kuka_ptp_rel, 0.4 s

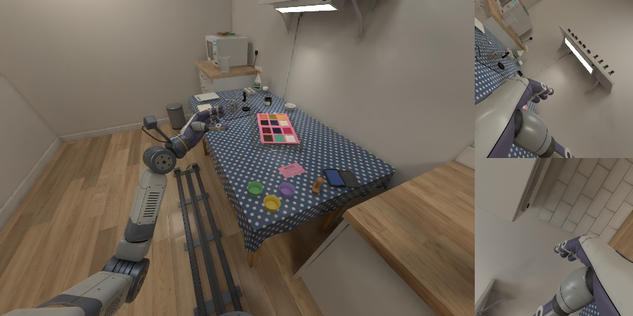R joints 33 59 13 141 6 -100 138, 448 -464 545, 98 -9 17, -7 -99 -12, 96, tips 15 -12 123, 21 106 124, 4 106 125, -13 107 122, -28 104 102. L joints 25 14 -9 116 53 -40 75, 594 76 372, 24 -95 17, -97 -26 -5, 96, tips 15 12 123, 21 -106 124, 4 -106 125, -13 -107 122, -28 -104 102. Torso joints 649. Base. Head 3 41. Camera 134 3 608, 75 4 -66, 5 -100 0

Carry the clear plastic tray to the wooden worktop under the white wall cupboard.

R: PTP_REL {A1 -0.11, A2 -0.03, A3 0.13, A4 -0.02, A5 0.02, A6 0.06, A7 -0.03}
L: PTP_REL {A1 0.01, A2 -0.03, A3 -0.02, A4 0.01, A5 -0.06, A6 -0.02, A7 0.02}
SET_base({forward 78.7, left 37.2, turn_left -8.62})
